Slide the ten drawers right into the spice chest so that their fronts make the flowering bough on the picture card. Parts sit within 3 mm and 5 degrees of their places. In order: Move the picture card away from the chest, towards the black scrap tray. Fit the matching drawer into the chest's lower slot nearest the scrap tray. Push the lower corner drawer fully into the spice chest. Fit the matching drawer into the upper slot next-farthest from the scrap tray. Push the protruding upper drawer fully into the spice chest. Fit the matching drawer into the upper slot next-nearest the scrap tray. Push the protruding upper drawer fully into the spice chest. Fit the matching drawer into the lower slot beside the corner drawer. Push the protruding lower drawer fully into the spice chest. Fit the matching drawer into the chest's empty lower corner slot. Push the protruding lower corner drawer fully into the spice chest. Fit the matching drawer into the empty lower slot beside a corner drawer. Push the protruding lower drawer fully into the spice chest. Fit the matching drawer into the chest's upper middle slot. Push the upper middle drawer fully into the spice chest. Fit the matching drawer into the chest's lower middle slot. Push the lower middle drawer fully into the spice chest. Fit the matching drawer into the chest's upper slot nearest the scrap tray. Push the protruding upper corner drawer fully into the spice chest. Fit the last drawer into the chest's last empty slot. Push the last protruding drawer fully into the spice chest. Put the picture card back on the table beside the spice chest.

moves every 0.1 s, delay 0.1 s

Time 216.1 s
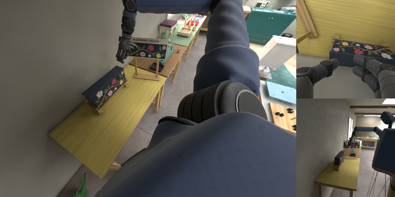C553 R449608431470595511463499407030t500474676i515526678m485527678e581521402

R529473543498495492500t500501500i500499500m500499500
R529474544499495492500t500505499i500496499m500496499e486484501
R529475544499495491500t500496502i500501501m500501501e481480501
R529475544499495491500i500501501e476474500
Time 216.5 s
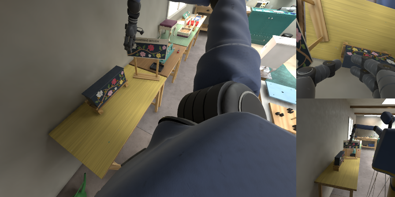C553 R462597450479598505470499405020t500479675i515522677m485522677e579516401

R529475543499495491500e470465498
R530475544500495492500e467460496
R530477545501496492500e462462496
R531482547501496492500e456470498
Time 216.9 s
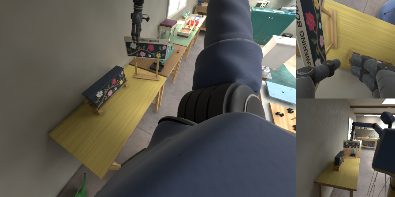C553 R475588470489599501477498403023t500477677i515522678m485522678e569502399

R530487547501496493500e452479501
R526498542501497494500e457493504
R521507533501498495500
R513514519
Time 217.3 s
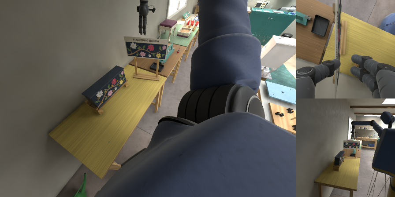C553 R488583490497600499483498402023t500476677i515522678m485522678e553493399

R506514507
R502508500
hold
R499498497
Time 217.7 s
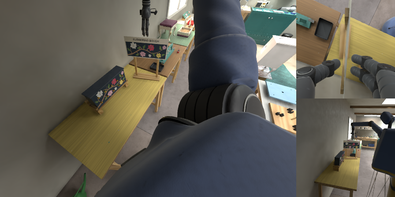C553 R491589495500600499483499401023t500476677i515522678m485522678e550496400

hold
hold
hold
R500504497
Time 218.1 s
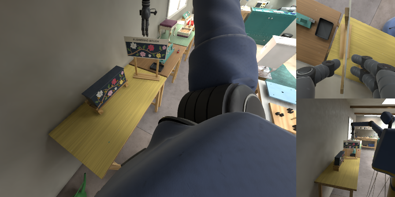C553 R491589496500600500484500401023t500476677i515522678m485522678e549496401

R500511497
R500517497
R500519497t500503500i500497500m500497500
R500518497t500505498i500497499m500497499
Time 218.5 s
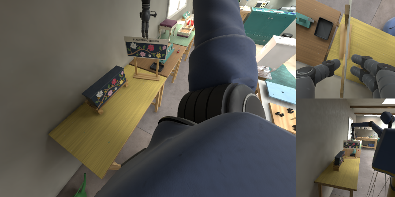C553 R491594495500600500484500401023t500476677i515522678m485522678e550498402

R500513498t500502500i500497500m500497500
R500506498t500505498i500496499m500497499
Rt500499501i500500501m500500501
hold
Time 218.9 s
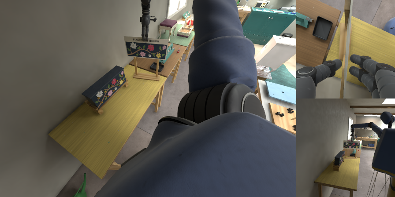C553 R491600495500600500484500401016t500480676i515519678m485519677e552501403

Rt500502501i500497500m500498501
Rt500504500i500494500m500495500
Rt500505500m500494500
Rt500505500i500495500m500494500
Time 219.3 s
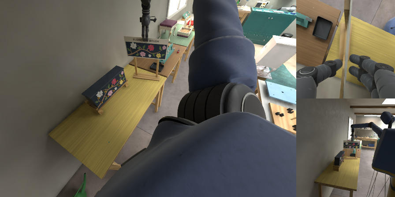C553 R491600495500600500484500401012t500482677i515517678m485518678e552501403

Rt500505500i500494500m500495500
Rt500505500i500494500m500494500
Rt500505500i500500499m500494500
Rt500503499i500497499m500497499
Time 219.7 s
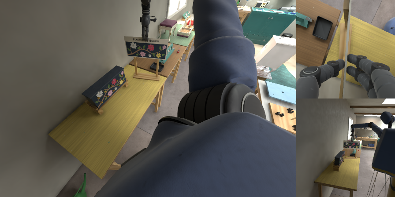C553 R491600495500600500484500401001t500488677i515511679m485512678e552501403

Rt500509495i500491496m500493496
Rt500516491i500485494m500487493
Rt500518491i500485493m500486493
R500495497
